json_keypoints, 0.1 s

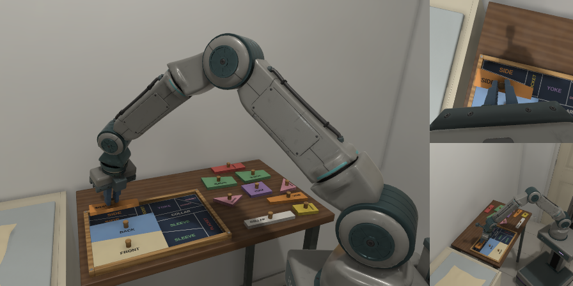R 630 -318 79, 22 -26 -94, -74 -68 1, 13. Base. Camera 340 449 554, 0 -93 -36, -100 -1 2
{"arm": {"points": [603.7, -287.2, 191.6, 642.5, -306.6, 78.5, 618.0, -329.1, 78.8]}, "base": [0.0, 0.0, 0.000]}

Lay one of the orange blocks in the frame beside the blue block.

{"arm": {"points": [606.5, -286.8, 174.7, 640.8, -310.8, 61.8, 626.1, -324.3, 62.0]}}
